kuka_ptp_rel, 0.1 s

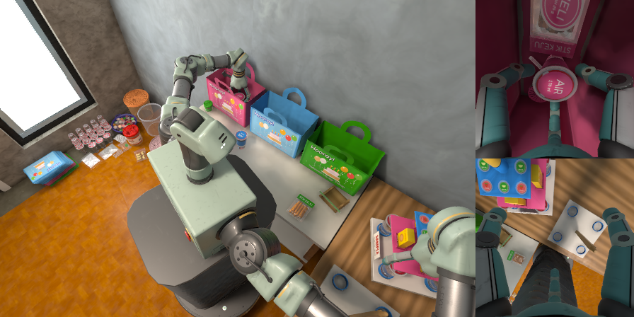R joints 129 80 -93 117 -146 149 -41, 369 -471 376, 24 -18 -95, -95 -26 -19, 142, tips 0 -82 147, 71 41 147, -71 41 147. L joints 84 63 -96 66 -116 93 28, 509 544 86, 0 0 -100, 60 80 0, 68, tips 0 42 147, 36 -21 147, -36 -21 146. Torso joints 321. Base. Camera -82 -332 1033, 31 47 -82, 83 -56 0

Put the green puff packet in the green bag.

R: PTP_REL {A1 -0.42, A2 -0.66, A3 0.48, A4 0.55, A5 0.55, A6 -0.04, A7 1.35}
R: GRIP(138.6)
R: SET_thumb({thumb_x 0.0, thumb_y 7.0, thumb_z 0.0})
R: SET_index({index_x -6.0, index_y -3.0, index_z 0.0})
R: SET_middle({middle_x 6.0, middle_y -3.0, middle_z 0.0})
L: PTP_REL {A1 0.91, A2 0.16, A3 -0.18, A4 0.29, A5 -0.32, A6 0.96, A7 -0.28}
L: GRIP(71.1)
